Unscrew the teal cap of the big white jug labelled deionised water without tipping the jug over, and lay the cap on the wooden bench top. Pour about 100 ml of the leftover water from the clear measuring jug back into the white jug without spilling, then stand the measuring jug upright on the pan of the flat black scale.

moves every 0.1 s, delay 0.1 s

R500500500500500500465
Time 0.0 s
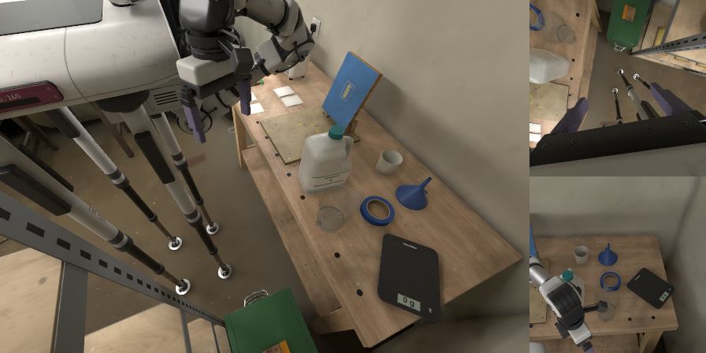C553 R482574334501599489437492423110e518564408

R508502506500507499500
R521505514501518498500e506513515
R532509520501527497500e502512530
R536512524502533496500e497511539
R536513525502537496500e495511538
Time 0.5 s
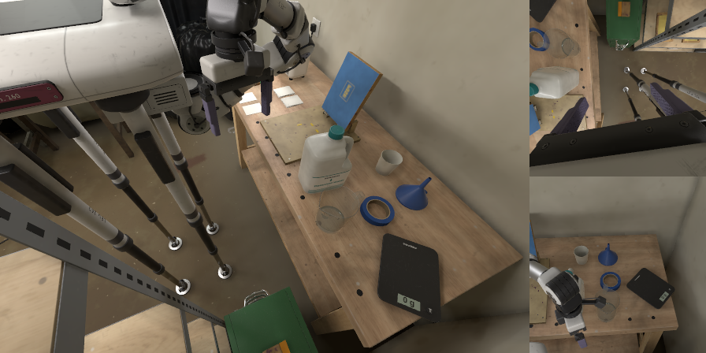C553 R492577341501599490417495445108e520569415

R534513523502539496500e494510535
R532513521502539496500e493508530
R530512519502538496500e493508526
R528511518502538497500e493507523
R526511518502539497500e493507521
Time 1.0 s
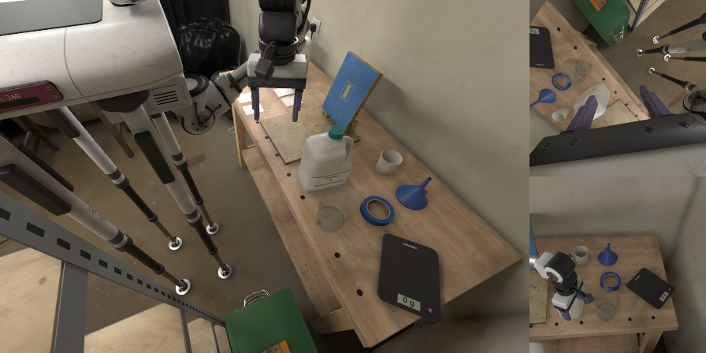C553 R509584353501600492401502513075e517574432

R525511517502539497500e493507519
R525511517502538497500e493506517
R526510516502538497500e493504515
R526510517501539497500e494505514
R526510517501539498500e494506514
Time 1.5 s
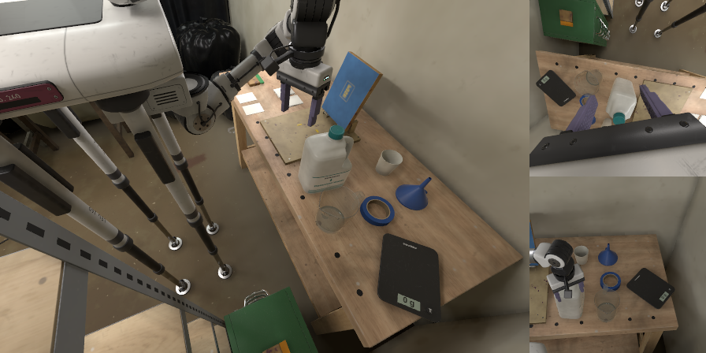C553 R523590362500600495435504576075e513578442

R527511518502538498500e494505512
R528511519502538498500e494505511
R530511520502539498500e495505510
R532511521502539498500e496505509
R534513522502539498500e491499511
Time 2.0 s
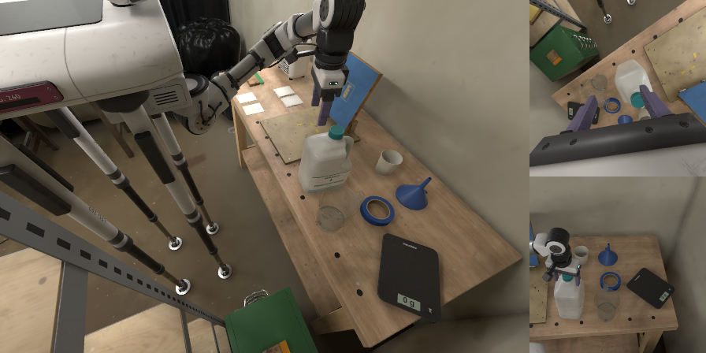C553 R538596373500600498501502600075e510581448

R534514522501537499500e487491510
R533514522501534499500e488490508
R529515519501528499500e496501505
R523516515501521499500e503511503
R515512509501513499500
